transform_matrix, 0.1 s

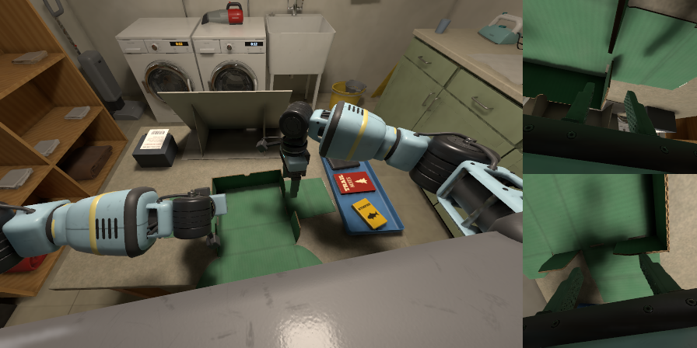R 476 -160 92, -19 2 -98, 98 -3 -19, 80. L 467 83 78, 63 -1 -77, 3 100 1, 44. Base. Head -10 52. Camera 149 -13 576, 61 -11 -78, -18 -98 0
right matrix: 0.038 0.980 -0.194 0.476 0.999 -0.034 0.019 -0.160 0.012 -0.195 -0.981 0.092; gripper: 0.080
left matrix: -0.774 0.031 0.633 0.467 0.029 0.999 -0.013 0.083 -0.633 0.009 -0.774 0.078; gripper: 0.044
base: 0.000 0.000 0.000
head: -0.178 0.900

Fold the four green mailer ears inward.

right matrix: 0.038 0.977 -0.212 0.476 0.999 -0.036 0.013 -0.161 0.006 -0.212 -0.977 0.085; gripper: 0.082
left matrix: -0.667 0.020 0.745 0.435 0.025 1.000 -0.005 0.085 -0.745 0.016 -0.667 0.086
head: -0.176 0.899
